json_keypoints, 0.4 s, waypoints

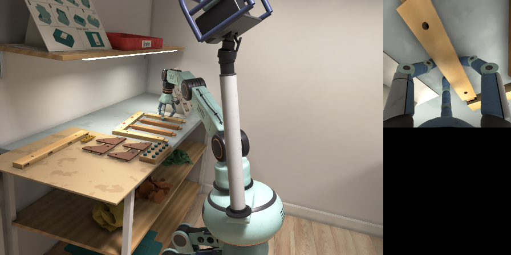R 441 -508 15, 0 1 -100, 83 56 1, 47, tips 0 -29 146, 31 18 146, -26 12 145. Base. Camera -146 1157 534, 23 -92 -31, -95 -28 12
{"arm": {"points": [441.0, -509.0, 134.5, 413.7, -526.8, 14.3, 468.9, -489.6, 14.7], "thumb": [0.0, -29.1, 145.8], "index": [31.3, 17.9, 146.5], "middle": [-26.0, 12.0, 145.5]}, "base": [0.0, 0.0, 0.000]}

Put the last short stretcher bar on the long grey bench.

{"arm": {"points": [424.5, -505.7, 133.5, 403.0, -519.0, 13.5, 446.6, -492.0, 13.6], "thumb": [0.0, -27.8, 145.5], "index": [23.4, 10.6, 144.4], "middle": [-21.3, 14.0, 144.8]}, "base": [-0.1, 0.0, 0.000]}
